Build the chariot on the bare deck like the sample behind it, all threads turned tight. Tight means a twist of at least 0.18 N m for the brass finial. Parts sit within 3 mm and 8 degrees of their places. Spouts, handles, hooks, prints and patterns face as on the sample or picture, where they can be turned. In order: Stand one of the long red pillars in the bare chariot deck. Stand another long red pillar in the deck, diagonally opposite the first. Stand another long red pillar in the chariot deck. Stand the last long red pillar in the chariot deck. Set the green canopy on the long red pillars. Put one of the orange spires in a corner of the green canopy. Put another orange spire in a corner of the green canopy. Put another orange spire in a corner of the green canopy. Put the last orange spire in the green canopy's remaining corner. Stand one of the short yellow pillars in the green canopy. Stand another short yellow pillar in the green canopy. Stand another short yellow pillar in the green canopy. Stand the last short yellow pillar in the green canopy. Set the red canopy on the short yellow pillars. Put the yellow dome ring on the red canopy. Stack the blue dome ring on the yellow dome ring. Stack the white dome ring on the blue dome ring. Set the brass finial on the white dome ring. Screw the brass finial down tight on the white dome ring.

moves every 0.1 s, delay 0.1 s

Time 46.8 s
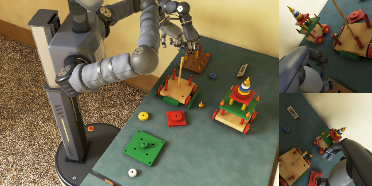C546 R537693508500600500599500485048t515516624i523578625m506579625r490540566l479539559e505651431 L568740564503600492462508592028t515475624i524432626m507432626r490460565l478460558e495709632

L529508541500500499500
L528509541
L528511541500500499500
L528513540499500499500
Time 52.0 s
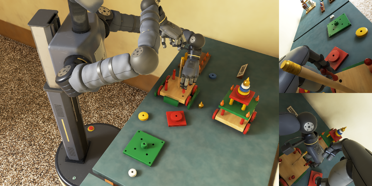C546 R537693508500600500599500485048t515516624i523578625m506579625r490540566l479539559e505652431 L556747501497599490530511595005t515464624i524444625m506445625r490457556l478459551e525721590

L501508502500500501500
L500515503500500502500
L500513501
L501506499
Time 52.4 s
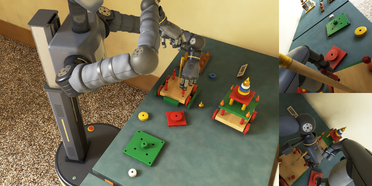C546 R537693508500600500599500485048t515516624i523578625m506579625r490540566l479539559e505652431 L556750501495599490530511595005t515464624i524444625m506445625r490457556l478459551e525722590

L501504498
L500505498
L500506499
L500506501
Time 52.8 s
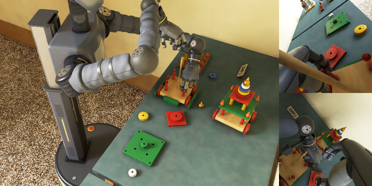C546 R537693508500600500599500485048t515516624i523578625m506579625r490540566l479539559e505652431 L557753500495599490530512595005t515464624i524444625m506445625r490457556l478459551e524724589

L500506501
hold
L500504500500500500500
hold
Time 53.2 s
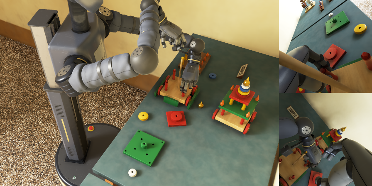C546 R537693508500600500599500485048t515516624i523578625m506579625r490540566l479539559e505652431 L557754501495599489530512595005t515464624i524444625m506445625r490457556l478459551e524724589

L501500500
hold
hold
hold
